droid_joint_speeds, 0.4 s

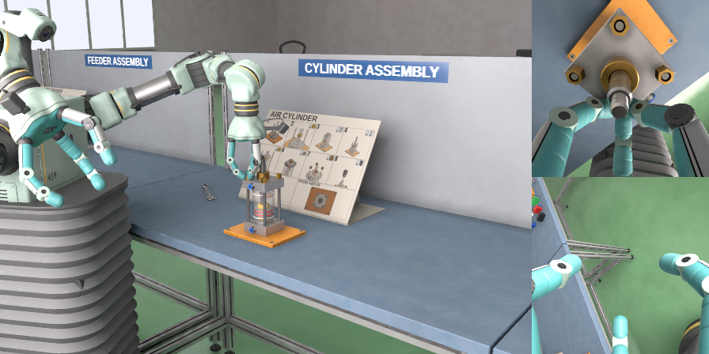R joints 151 83 -112 116 -130 109 5, 445 -481 307, 65 -11 -75, -74 13 -66, 86, tips 0 -51 147, 45 25 147, -45 25 147. L joints 115 30 -107 91 -102 104 -21, 524 157 161, 0 0 -100, 70 -71 0, 6, tips 0 10 145, 7 -8 145, -12 -3 145. Torso joints 252. Base. Camera 860 -1203 504, -20 95 -24, 98 21 -2

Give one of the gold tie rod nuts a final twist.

[0.00, 0.00, 0.00, 0.00, 0.00, 0.00, 0.00, 0.39, 0.000, 0.000, 0.000, 0.000, 0.000, 0.000, 0.000, 0.000, 0.000, 0.01, 0.00, -0.02, 0.00, 0.02, -0.01, -0.30, 0.69, 0.000, 0.000, 0.000, 0.000, 0.000, 0.000, 0.000, 0.000, 0.000, 0.000, 0.000, 0.000, 0.000]
